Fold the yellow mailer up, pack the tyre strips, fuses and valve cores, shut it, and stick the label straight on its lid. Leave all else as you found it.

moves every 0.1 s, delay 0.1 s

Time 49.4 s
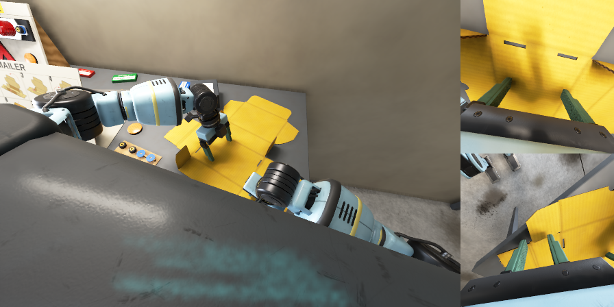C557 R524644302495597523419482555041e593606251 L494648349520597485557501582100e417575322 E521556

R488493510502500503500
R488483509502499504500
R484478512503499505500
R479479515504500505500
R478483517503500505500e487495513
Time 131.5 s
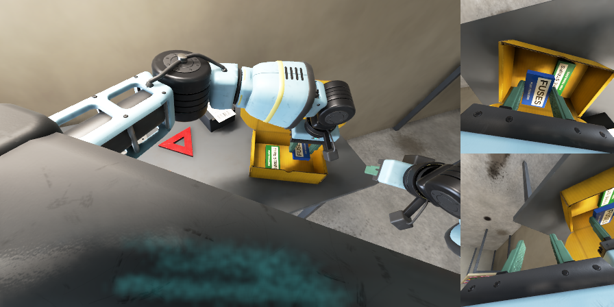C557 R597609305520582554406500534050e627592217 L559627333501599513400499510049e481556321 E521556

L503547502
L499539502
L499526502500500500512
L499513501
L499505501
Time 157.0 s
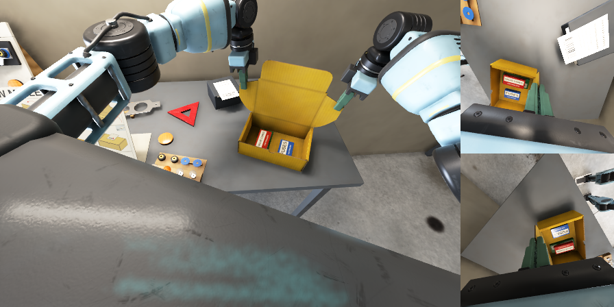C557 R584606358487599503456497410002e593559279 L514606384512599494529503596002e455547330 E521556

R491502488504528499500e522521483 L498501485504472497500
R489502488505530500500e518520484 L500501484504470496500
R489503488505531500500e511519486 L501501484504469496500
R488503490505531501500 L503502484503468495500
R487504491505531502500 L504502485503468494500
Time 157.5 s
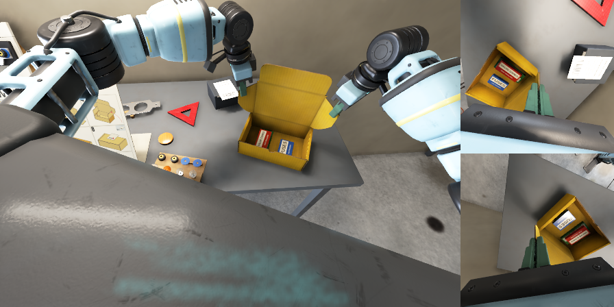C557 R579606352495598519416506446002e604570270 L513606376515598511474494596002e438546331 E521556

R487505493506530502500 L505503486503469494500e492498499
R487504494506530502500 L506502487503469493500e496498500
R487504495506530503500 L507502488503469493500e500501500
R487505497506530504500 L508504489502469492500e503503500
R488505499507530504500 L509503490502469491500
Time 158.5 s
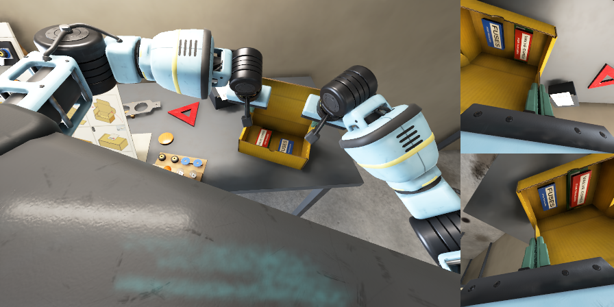C557 R567610346517589542409498540002e599589262 L519611363514589543404501530002e434551330 E521556

R498521488522498490500 L494518488522502493500e489521496
R499520490520498490500 L495518491521502493500e493522496
R500516493515498492500 L497513494516502495500
R501511496510499494520 L498508497509502497500
R501506499505500497500 L499503499505501498500
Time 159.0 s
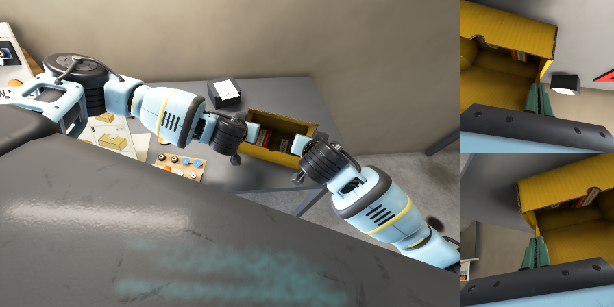C557 R565620339528560575407499536002e605601246 L515621356527560575406500534002e428562328 E521556

R500503499501500499516 L499503499
R497494490
R494486479500500500506e506498495 L500502500500500500500
R499486475498499506500
R508491478496499515506
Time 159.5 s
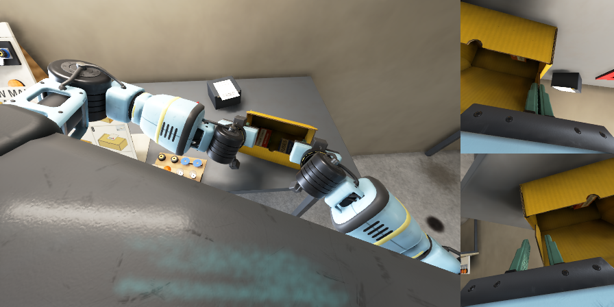C557 R564619334529556578406500535031e606602243 L515622356529556578406500535002e428564327 E521556

R516496482494499522500
R520498485493498526503
R517497488492498527500
R511495491492498527500
R506493495492498528500e518487483
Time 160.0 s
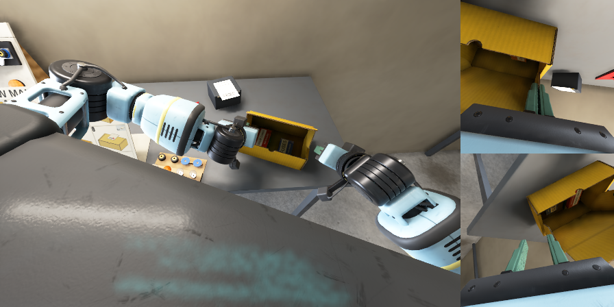C557 R571616324501571571412467535040e618598230 L515622356529556578406500535002e428564327 E521556

R504493497492498528500
R501491499493498528500
R499491499493497528503
R498489499492497528500
R497489500492498528500
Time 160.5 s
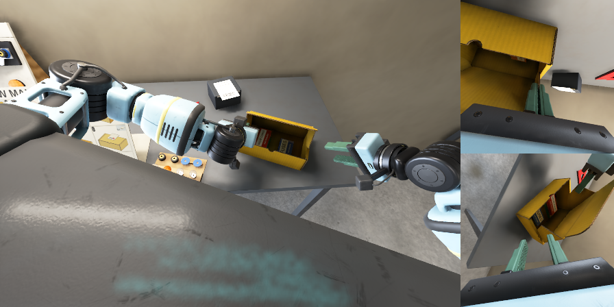C557 R573612323461570560438432540043e625594223 L515622356529556578406500535002e428564327 E521556

R496489501492498528500
R496489501493497528500
R495488502493498528500
R494488503492498528500
R493488504492497528500
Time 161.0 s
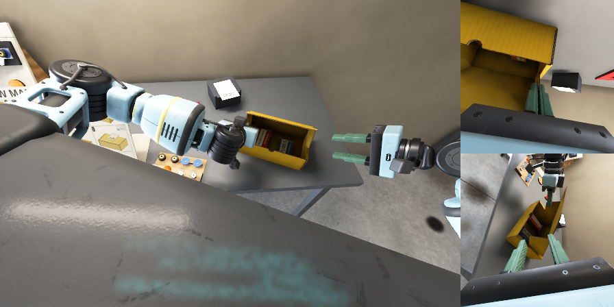C557 R572606324427548549478416549043e622597223 L515622356529556578406500535002e428564327 E521556

R493488505493498527500
R494488505493498525500
R495489504494498523500
R496492503496499517500
R497496502498499510500
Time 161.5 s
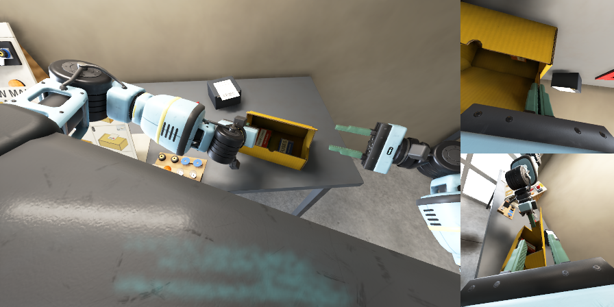C557 R569600326411517542514421560043e614603228 L515622356529556578406500535002e428564327 E521556

R499498501499500504500
hold
hold
R486501507499500500495
R472502514498500501500
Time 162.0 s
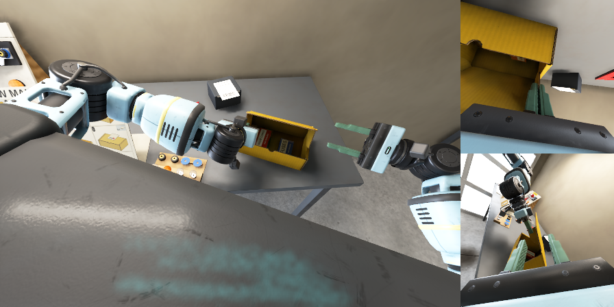C557 R568598327409506541524426562043e612605228 L515622356529556578406500535002e428564327 E521556

R471502515499501501495
R480501511
R490500505500500500495
hold
R500501500500500500495
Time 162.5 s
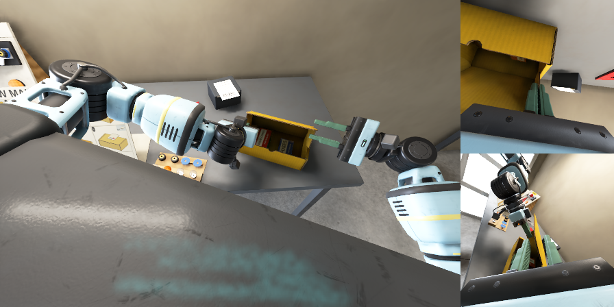C557 R556599332409506542525427563028e607607234 L515622356529556578406500535002e428564327 E521556

hold
R500500500500500500495
hold
R500500500500500500495
hold
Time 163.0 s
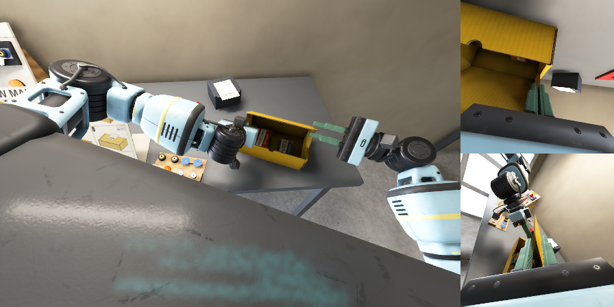C557 R556599332409506542525427563018e607607234 L515622356529556578406500535002e428564327 E521556

R500500500500500500496
hold
R500500500499500500497
hold
R500500500500500500497
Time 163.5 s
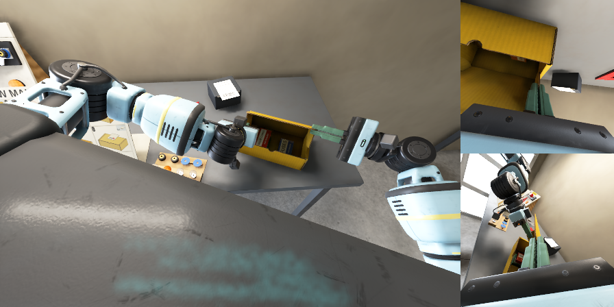C557 R556599332409506542525427564003e607607234 L515622356529556578406500535002e428564327 E521556

hold
hold
R500500500500500500505 L500500500500500499520
hold
hold
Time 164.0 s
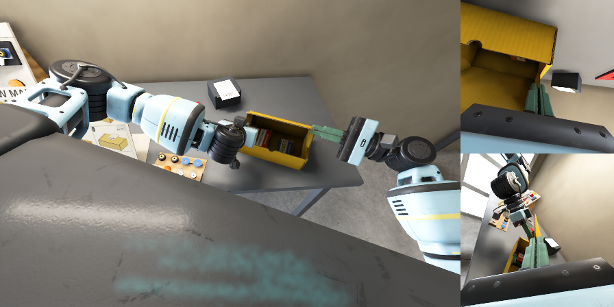C557 R556599332409506542525427564002e607607234 L515622356529556578406500535009e428564327 E521556

hold
L499498498500501500504
L494491488
L488483480499503502507
L480485486497510505500
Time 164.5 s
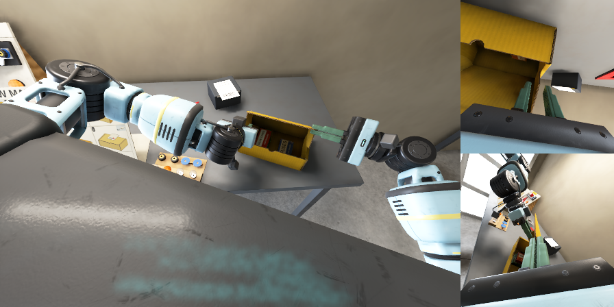C557 R556599332409506542525427564002e607607234 L514620354530556577407500536026e427563327 E521556

L473492496494517509510e457470494
L471499503491522512500e456466490
L475502506489524514515e464465489
L483504509489524515500e480466493
R500500500 L491505509490524516517e498467499
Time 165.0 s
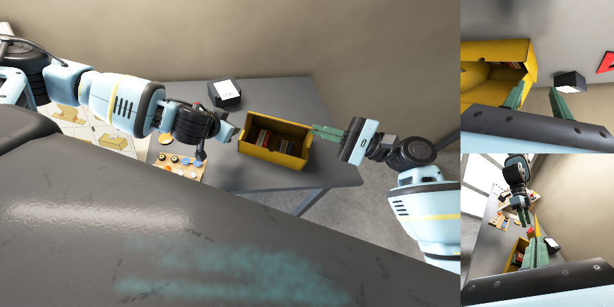C557 R557599332409506542525427564002e607607234 L501617352540571558423492564057e407549323 E521556

L496507509490523516500e512468504
L498506509490522516516
L499507510491522515500
R500500499501500500500 L501507510491522514511
R498508494506500498500 L504507510492523512500e522505508
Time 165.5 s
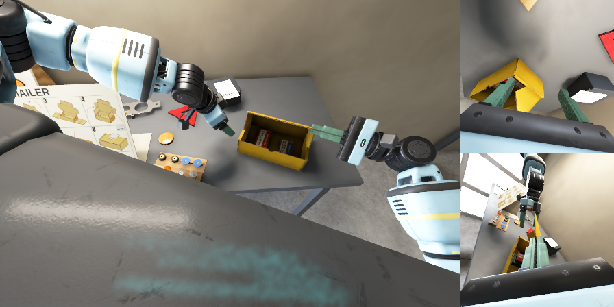C557 R556599333409506542525427564002e607607234 L498620358535590526460489591088e413533325 E521556

R495518487513500495500 L508507509493525510500e519519508
R493529483519500493500 L514510508494527505500e521524508
R493535482523500491500 L522510510495528499500e524525507
R494539484523500491500 L527511511496529495500e526528506
R495539488522501491500 L528512511497529493500e530530504
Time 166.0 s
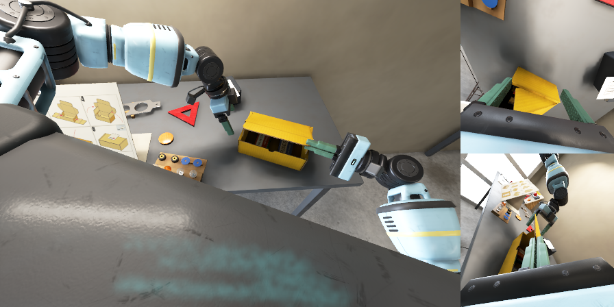C557 R554610325410504543516411542002e602613226 L505624363530595499507499600099e426541329 E521556

R497531493517501493500 L522513507498520494500e525523502
R499519497511500495500 L513512502500509497500
R500505500 L505514499
R501490502500500500500 L501512500
R502481505501500500500 L500509500
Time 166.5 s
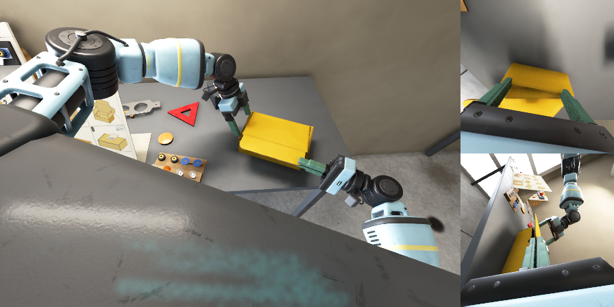C557 R552622321410502544506402517002e596617221 L514631365535593486537500593099e437552330 E521556

R503478507506500498500
R504479510513500495500
R504482511519500493500
R505487513523500491500
R506490514526500490500
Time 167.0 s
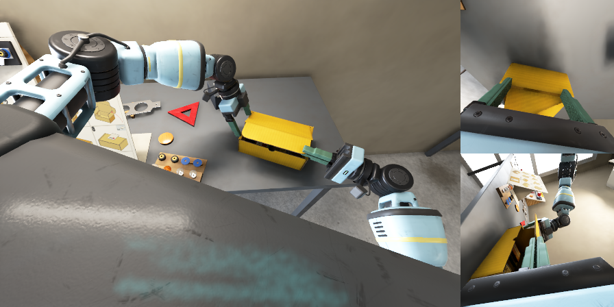C557 R554612326410500544501400502002e597616226 L515631366536592486537500593099e437553331 E521556

R507493515528500490500
R507497515530500489505
R506499514529501489500
R506501513527501489500
R505502510522501491500
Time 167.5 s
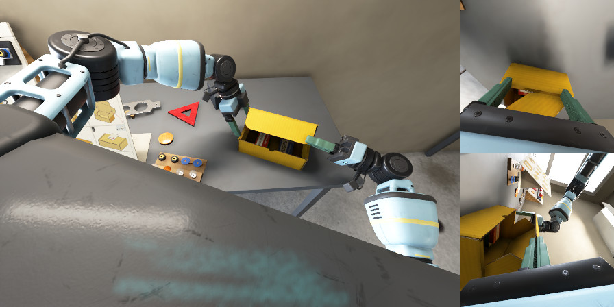C557 R557610333410496542482413454003e593614235 L515631365536592486537500593099e437553330 E521556

R504502506516501494500e499496506
R502501502510501497500e501498502
hold
hold
R501499500
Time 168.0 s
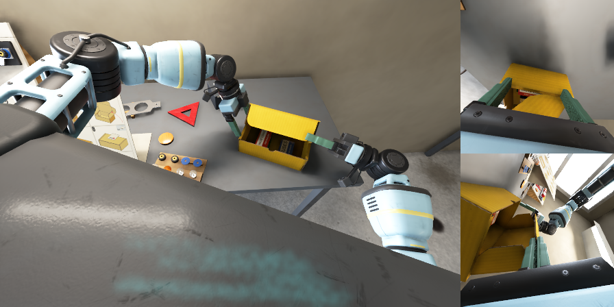C557 R558612336409494542474429435003e592613238 L515631366536592485537500593099e437553331 E521556

R501499500501499500515
R501497498
R500495494501500500526
R503496491499500500500
R509496489496500501507
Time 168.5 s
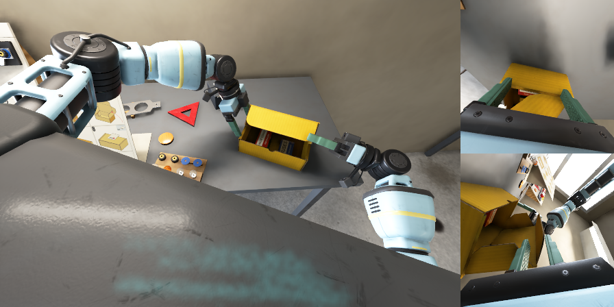C557 R558610334409494542475429434031e593614237 L515631366536592485537500593099e437553331 E521556

R516494487494499500500
R521492486493498498505
R518489489495495491500
R510487494498491482504
R505486498499489476500
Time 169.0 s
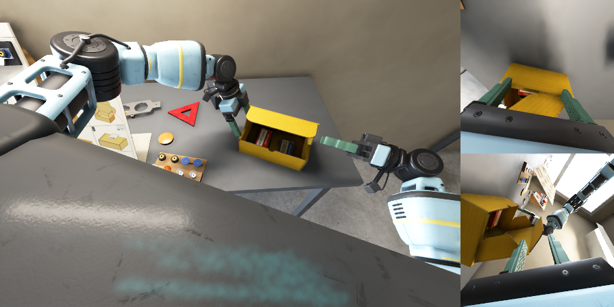C557 R566606328408502539473425440043e601611233 L515631366536592485537500593099e437553331 E521556

R504486499500488474504
R505485499500487473500
R505484500500487473504
R504486502500488474500
R500489504501488474504
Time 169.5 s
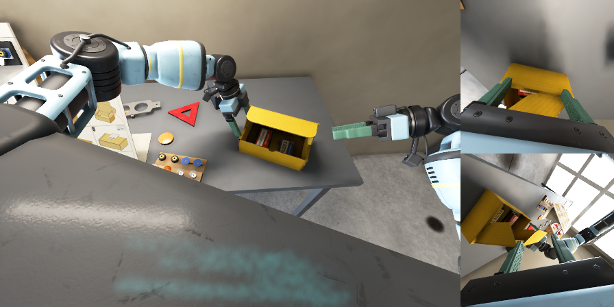C557 R568596327415550515455445430055e613594245 L515631366536592485537500593099e437553331 E521556

R492492509501488474500
R483496515500487473504
R477500520500487473500
R474501522500488474503e477462539
R473502522500488474500e473459537
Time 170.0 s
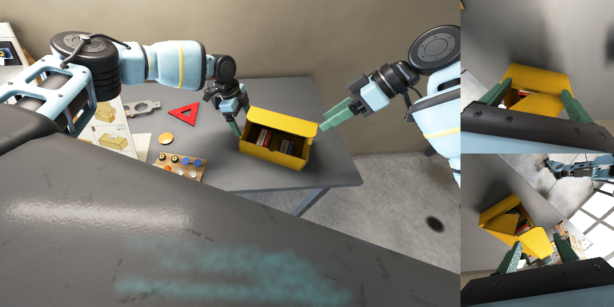C557 R562594333444583500452467419063e609577264 L515631366536592485537500593099e437553331 E521556

R473501523501488474504e467456535
R474501522501489475500e461460531
R477500521501490477500e457468526
R484500515500492484500
R491500509500496491500
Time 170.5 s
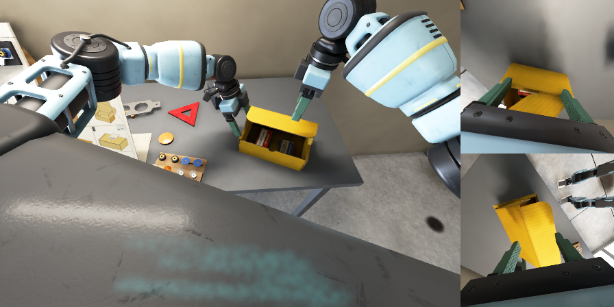C557 R547594345492599493462490408070e590555281 L515631366536592485537500593099e437553331 E521556

R497500505501498496500
hold
R500500501500500500500
hold
R499501501
R499513501
R498529500
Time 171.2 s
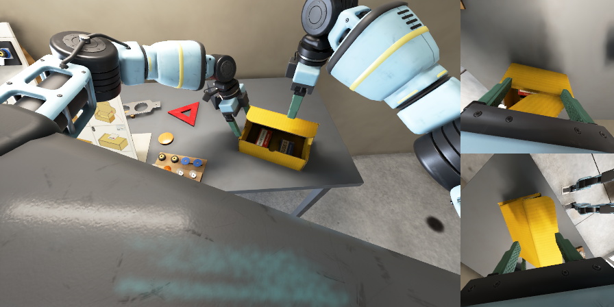C557 R545594346497600493464493407070e583552284 L515631366536592485537500593099e437553331 E521556

R498534499
R499527499
R500522500501500500500
R501521501502500499500
R502521503506500497500
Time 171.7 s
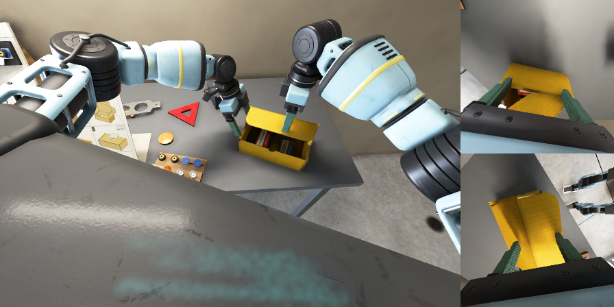C557 R544608346497600494464493407070e584560283 L515631366536592485536500593099e437553331 E521556

R502521504510500496500
R502521505513500495500
R503521506514500495500
R502520505513500495500
R502519503511500495500e509508494
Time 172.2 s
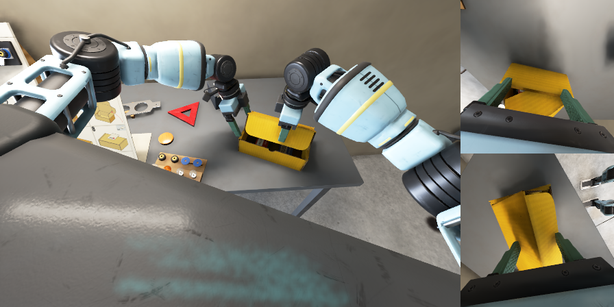C557 R545618347504599512464513407071e589568279 L515631366536592485536500593099e437553331 E521556

R501517501508500496500
R500515498506500498500
R499510498503500499500
R500506499
hold
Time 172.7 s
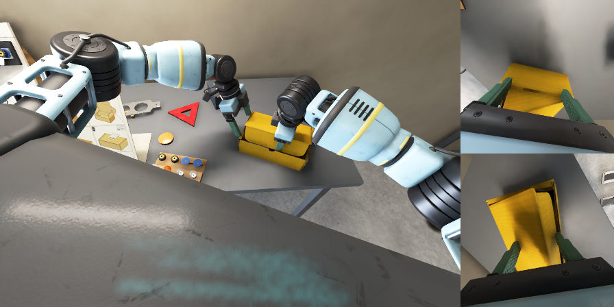C557 R545625347509596526465528410071e592572276 L515631366536592485536500593099e437553331 E521556

hold
R500503500493500502500
R499505498487500504523
R497506493489500504500
R495509489493500503523
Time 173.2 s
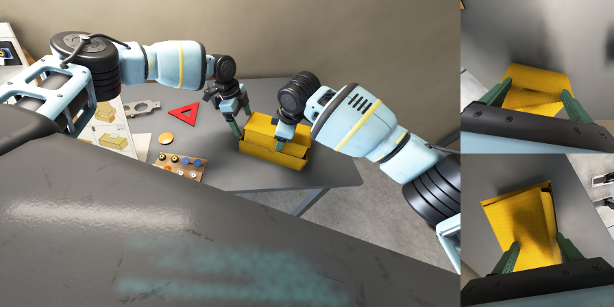C557 R544627346507598516465517408080e590571277 L515631366536592486536500593099e437553331 E521556

R496512491496500502500
R498515494
R498516496
R499512498499500500495 L498506500
R500493501504500498500 L495494502
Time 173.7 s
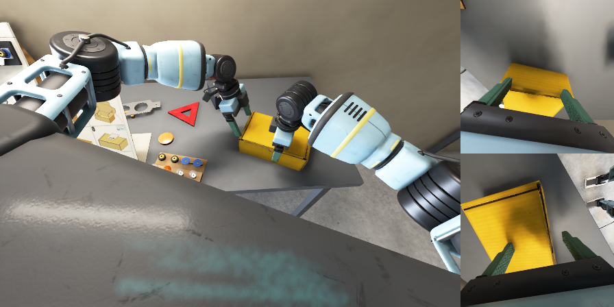C557 R543632342505599513464514408097e590575276 L515631366536592485536501593099e437553331 E521556

R501471504510500496496 L491480504
R502456506513500495500 L491467505
R502459504512500495500 L491468503
R501477502507500497500 L495482502e495488500
Re502494501 L498495502
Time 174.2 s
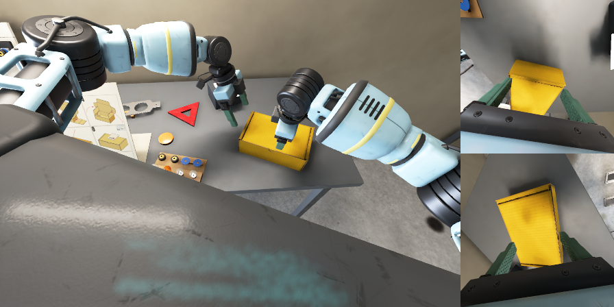C557 R544617344511595530466532412088e595569276 L511620367535593487536500593099e432547330 E521556

hold
R500500501
R499501499500500500500
hold
R500501500
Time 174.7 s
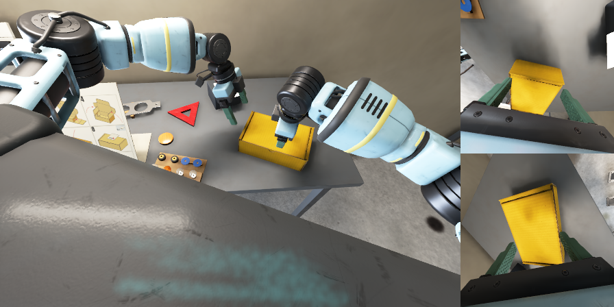C557 R544616344512594532466534412088e595568276 L511618367535593487536500593099e432545330 E521556

L499503499
hold
hold
L500500500
hold
R501499504502500502495 L500499505505498499495
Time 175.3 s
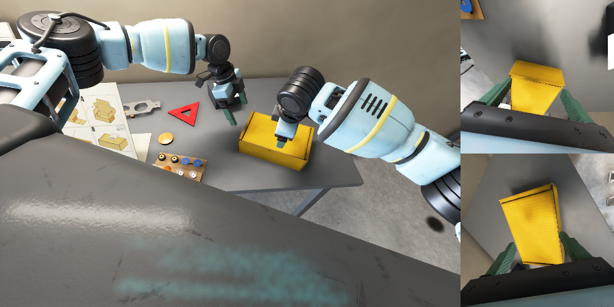C557 R544616344512594532466534412088e595568276 L510619367535593487536500593099e432545330 E521556

R502495512506501505500 L499496513515494498500
R504492517508501508495 L498494519522491497495
R504492518509500509500 L498493520524490497500
R504493517509500508495 L498494518523490497495e491480497
R503494514507500507500 L499495516521491496500e498480498
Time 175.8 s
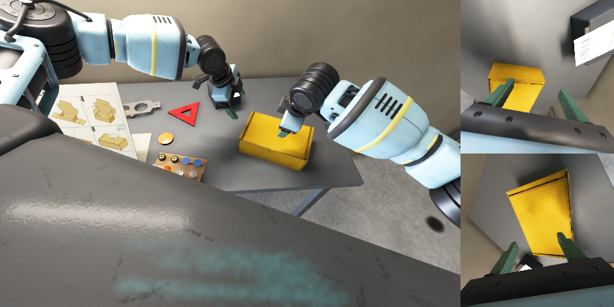C557 R545612352502590543461540417073e598569274 L510616375538590522523468592084e425540329 E521556

R502495512506501506495 L498497515520492497495e499489499
R501496508504501504500 L498499514519493497500e498503500
R500498504502500502495 L498500514519493497495
R501498503502500501500 L497500516520492497500
R501501501501500501495 L496503516522491497495
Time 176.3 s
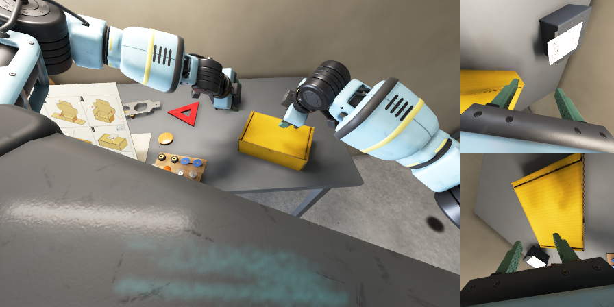C557 R546610356495586550457544421063e601570272 L508615383537573558509435576074e424537329 E521556

L497503517524490496500
R500500500500500500495 L497503517525490496495
L497504515524490496500e512532499
R500500500500500500495 L497504512522491497495e515528499
L497503509518493497500e514523498
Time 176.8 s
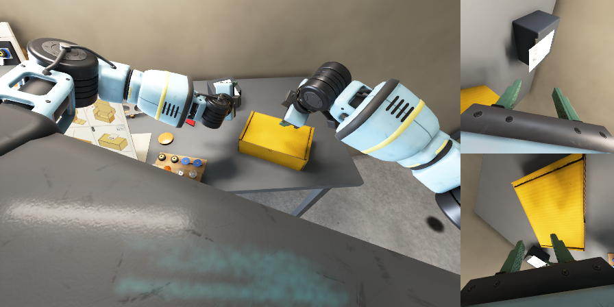C557 R546610356495586551457544421053e601570272 L507617391528543586494411546064e426555328 E521556

R500501500500500500495 L498503506512496498495
L499500503506498499500
R499501500499500500495 L499501501502499500495
hold
R500500500500500500495 L501500500500500500495
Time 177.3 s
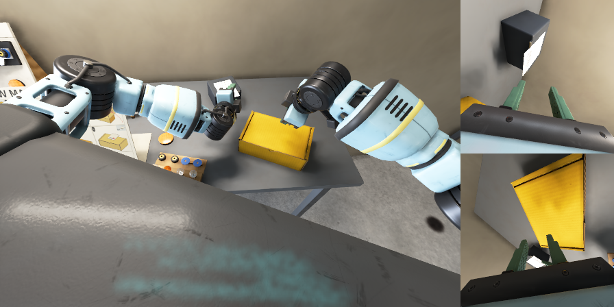C557 R546610357495586550457544421038e601570272 L506618394522524594489404527049e430563328 E521556

hold
R500500500500500500495 L500501500500500500496
R500500500
R500500500500500500495
hold
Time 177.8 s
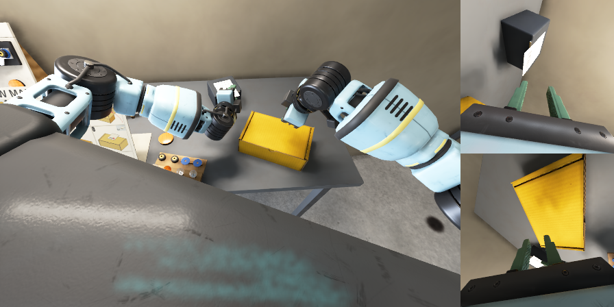C557 R546610357495586550457544421023e601570272 L506619394522524594489404527040e430563328 E521556

R500500500500500500495
hold
R500500500500500500495
hold
R500500500500500500497
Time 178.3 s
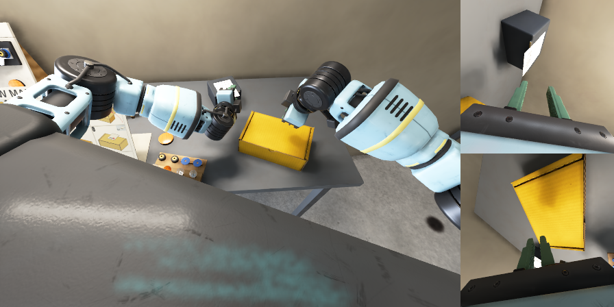C557 R546610357495586550457544421013e601570272 L506619394522524594489404527040e430563328 E521556

hold
R500500500500500500497
hold
R500500500500500500497 L499506502502501501497
L497523508507501503500
